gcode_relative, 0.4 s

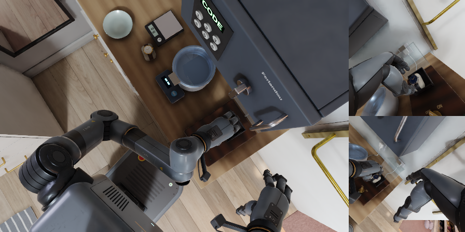R 386 -201 1208, 0 0 -100, 100 0 0, 96, tips 17 -13 122, 29 106 123, 6 107 125, -18 107 121. L 482 -57 1018, 28 -8 -96, -93 21 -29, 46, tips 17 -15 124, 26 -78 125, 6 -78 124, -15 -78 121. Camera 339 35 1906, 7 7 -100, 68 -73 0

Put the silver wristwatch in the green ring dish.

T2 G91 G1 X17.2 Y-3.0 Z-28.8 A0.8 B0.0 C-1.8 S45.8
